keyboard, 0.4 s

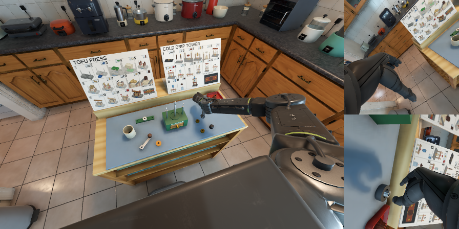R 192 602 557, 45 64 62, -80 0 59, 21, tips 13 16 105, 12 63 105, 5 36 62, -8 34 55, -18 33 50. L -546 279 45, 0 100 0, 29 0 -96, 81, tips 13 10 103, 18 -89 104, 3 -89 105, -11 -90 102, -24 -88 86. Base. Head -17 54. Camera 1465, 0 81 58, 100 0 0

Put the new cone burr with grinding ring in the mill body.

R> d10 f19 w12 x1
